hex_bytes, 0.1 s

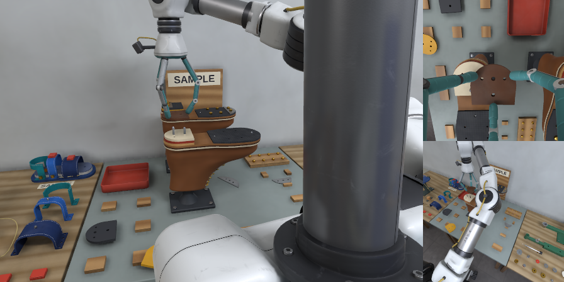R -105 208 733, 0 100 0, 32 0 95, 61, tips 0 -36 199, 32 18 199, -33 19 199. Base. Camera 485, 0 38 93, 100 0 0

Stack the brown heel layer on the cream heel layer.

7CA7AB811800800800BC6800800800800800800800800800800800800
